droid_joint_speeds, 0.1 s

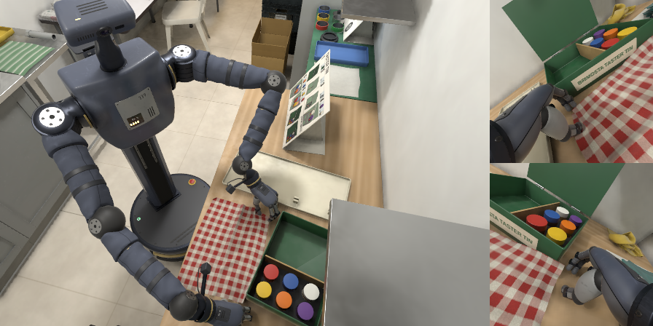R joints 64 11 -52 25 85 -45 -34, 747 -125 20, -2 23 -97, 86 50 11, 31, tips 15 24 124, 24 70 125, 6 69 125, -10 40 66, -21 39 59. L joints 84 39 -122 105 16 -59 122, 574 169 19, 21 -13 -97, -95 -26 -17, 32, tips 17 -23 124, 24 -70 125, 7 -69 125, -10 -41 65, -22 -39 59. Torso joints 701. Base. Camera 874 -206 1002, -44 40 -81, 67 74 0

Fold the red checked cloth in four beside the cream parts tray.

[0.19, -0.21, 0.03, -0.51, 0.01, 0.03, -0.34, 0.69, 0.000, 0.000, 0.000, 0.000, 0.000, 0.000, 0.000, 0.000, 0.000, 0.000, 0.000, 0.000, 0.000, 0.000, 0.000, 0.01, 0.06, 0.00, 0.05, -0.02, 0.01, -0.02, 0.67, 0.000, 0.000, 0.000, 0.000, 0.000, 0.000, 0.000, 0.000, 0.000, 0.000, 0.011, 0.008, 0.000, 0.000, 0.000, 0.000, 0.000, 0.000, 0.00]
